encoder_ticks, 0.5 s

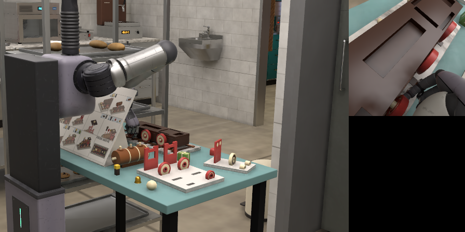R joints 110 10 57 120 -94 -67 -161, 362 55 44, 17 47 -87, 6 -88 -46, 18, tips 13 18 104, 13 60 105, 5 38 53, -8 36 48. Torso joints 830. Base. Camera -942 -1682 615, 65 73 -22, 75 -66 2
3301,2159,2696,3411,977,1289,221,18,13,18,104,13,60,105,5,38,53,-8,36,48,830,0,0,2048

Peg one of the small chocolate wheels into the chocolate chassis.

3300,2161,2692,3384,986,1294,190,3,13,23,104,14,55,105,5,37,53,-8,36,47,830,0,0,2048
